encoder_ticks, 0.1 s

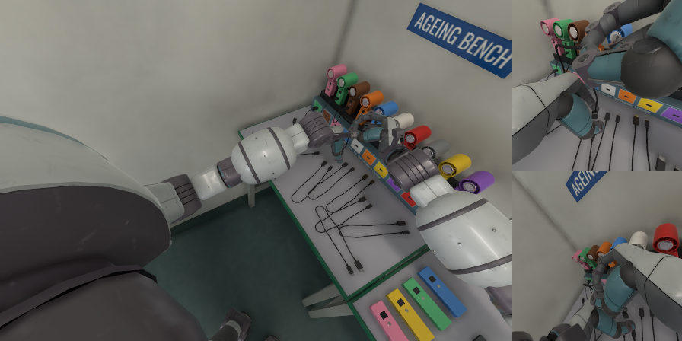R joints 50 35 -60 103 14 -31 114, 732 62 227, 23 88 -42, 97 -25 0, 0, tips 25 46 133, 32 61 135, 9 56 79. L joints 34 23 -33 99 20 -66 63, 723 57 84, 8 -46 -88, -96 -28 6, 11, tips 21 -36 153, 23 -81 155, 9 -54 93. Torso joints 554. Base. Camera 108 39 742, 48 31 -82, 54 -84 0
2617,2445,1371,3222,2206,1693,3343,0,25,46,133,32,61,135,9,56,79,2436,2310,1669,3172,2270,1302,2763,11,21,-36,153,23,-81,155,9,-54,93,554,0,0,2048

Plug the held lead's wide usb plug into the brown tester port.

2617,2445,1371,3222,2206,1693,3343,0,26,56,128,30,53,129,9,56,79,2436,2310,1669,3171,2271,1301,2763,12,21,-36,152,23,-81,155,9,-54,93,554,0,0,2048
